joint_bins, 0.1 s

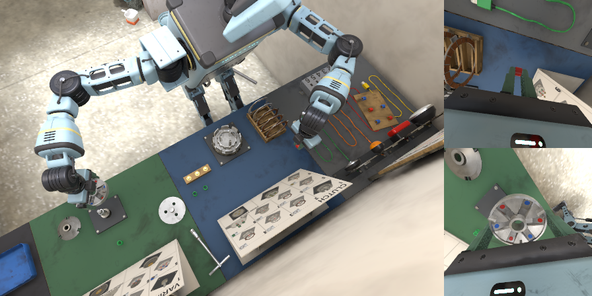R joints 109 111 -85 87 -87 88 -83, 243 -727 122, -1 0 -100, -86 51 1, 103. L joints 116 16 -91 84 -93 88 -23, 540 35 101, 3 0 -100, 100 -4 3, 14. Torso joints 395. Base. Camera 686 -441 1053, -31 21 -93, 58 82 -1

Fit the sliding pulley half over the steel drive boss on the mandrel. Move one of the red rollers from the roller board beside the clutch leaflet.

128 128 128 128 128 128 128 216 126 115 127 116 127 127 122 0 128 128 128 128
